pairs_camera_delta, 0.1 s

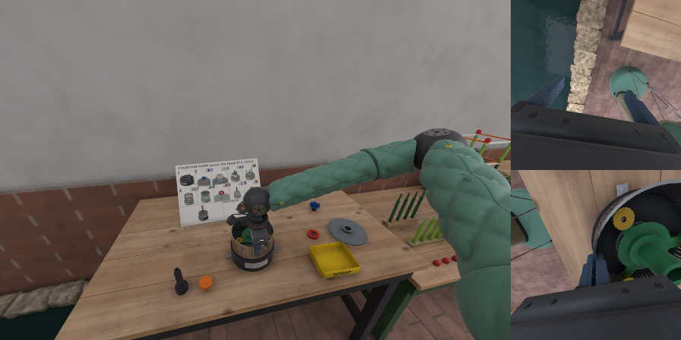R 5 282 634, 0 90 44, -20 -43 88, 3. L -633 219 225, 0 90 44, 98 -9 19, 110. Base. Camera 640, 0 -90 -44

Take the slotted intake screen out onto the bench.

R: position x=+0 y=-7 z=-3 rotation rx=-0.1 ry=+0.1 rz=+0.0 grip=-3 | L: position x=+0 y=+0 z=+0 rotation rx=+0.0 ry=+0.0 rz=+0.1 | base forward=+0 left=+0 turn_left=+0.0
